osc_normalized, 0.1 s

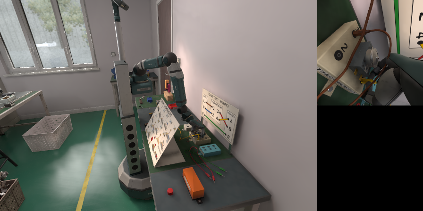R 333 -529 846, -23 -54 -81, 92 -40 0, 0, tips 18 36 105, 19 56 109, 7 45 63. Base. Camera -171 -1275 1491, 26 88 -40, 95 -30 -4

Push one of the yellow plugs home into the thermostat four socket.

[0.002, -0.008, -0.013, 0.000, 0.000, 0.000, 1.00, 0.000, 0.000, 0.000, 0.000, 0.000, 0.000, 0.000, 0.000, 0.000, 0.000, 0.000, 0.000]
